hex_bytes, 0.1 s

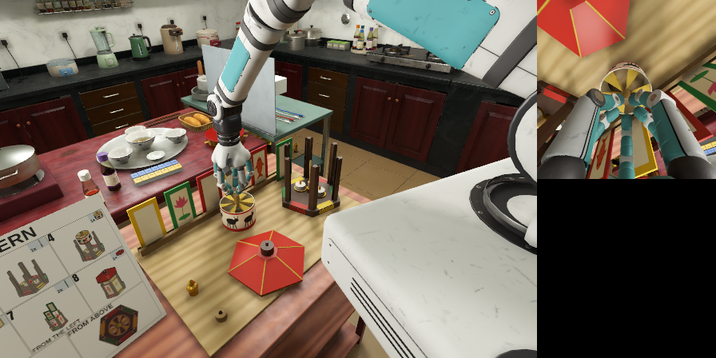R -117 503 704, 0 100 0, -60 0 80, 23, tips 0 -19 146, 18 -6 146, 12 15 147, -11 16 147, -18 -6 147. Base. Camera 642, -2 56 83, 100 3 0

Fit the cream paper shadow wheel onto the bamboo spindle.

7FC802822800800800D538007E78008187FA80081081D7FE7F28148007ED7FA800800800800
